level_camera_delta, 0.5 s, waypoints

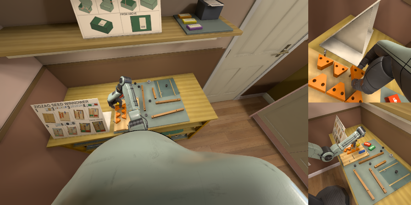R -315 749 449, 2 98 -17, -99 0 -15, 16, tips 19 32 148, 21 79 150, 8 55 76, -13 52 68. Base. Head -20 57. Camera 830, 0 84 55, 100 0 0

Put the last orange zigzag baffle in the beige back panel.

R499523499500500500484t501513497i502487497m500499501r500500500 B500500500
